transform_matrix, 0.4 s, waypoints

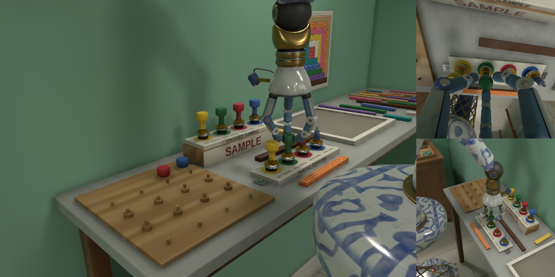R 433 -62 75, -1 0 -100, -24 -97 0, 32, tips 0 -24 146, 22 11 146, -20 13 146. Base. Camera -80 468 314, 80 -51 -32, -54 -84 -4
matrix: 0.970 -0.244 -0.007 0.433 -0.244 -0.970 -0.003 -0.062 -0.006 0.004 -1.000 0.075; gripper: 0.032; thumb: 0.000 -0.024 0.146; index: 0.022 0.011 0.146; middle: -0.020 0.013 0.146
base: 0.000 0.000 0.000

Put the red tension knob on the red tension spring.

matrix: 0.993 -0.120 -0.006 0.437 -0.120 -0.993 -0.003 -0.051 -0.005 0.003 -1.000 0.096; gripper: 0.034; thumb: 0.000 -0.025 0.147; index: 0.022 0.013 0.146; middle: -0.022 0.013 0.147
